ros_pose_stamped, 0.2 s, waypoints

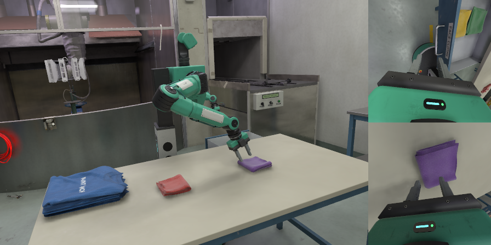R 229 -516 873, 38 -3 -92, 91 17 37, 50. L 417 379 852, 5 -42 -91, -9 -91 41, 42. Base. Camera -331 -1657 1383, 20 95 -23, 97 -22 -7
right_pose: {position: {x: 0.2285, y: -0.5160, z: 0.8730}, orientation: {x: 0.635, y: 0.747, z: 0.114, w: 0.158}}
right_gripper: {position: 0.0500}
left_pose: {position: {x: 0.4166, y: 0.3789, z: 0.8522}, orientation: {x: 0.976, y: -0.037, z: 0.035, w: 0.213}}
left_gripper: {position: 0.0422}
base: {forward: 0.0000, left: 0.0000, turn_left: 0.000}

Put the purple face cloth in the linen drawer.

right_pose: {position: {x: 0.2296, y: -0.5148, z: 0.8650}, orientation: {x: 0.635, y: 0.748, z: 0.114, w: 0.158}}
left_pose: {position: {x: 0.4165, y: 0.3790, z: 0.8522}, orientation: {x: 0.976, y: -0.037, z: 0.035, w: 0.214}}
base: {forward: 0.0000, left: 0.0000, turn_left: 0.001}
